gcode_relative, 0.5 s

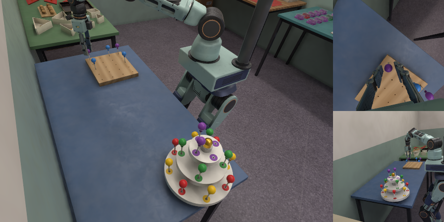R 455 -518 92, 0 0 -100, -62 -79 0, 40. Base. Camera 648 637 701, -40 -59 -70, -86 51 7

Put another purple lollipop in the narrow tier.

G91 G1 X0.2 Y0.1 Z-0.7 A0.0 B0.0 C0.0 S21.4
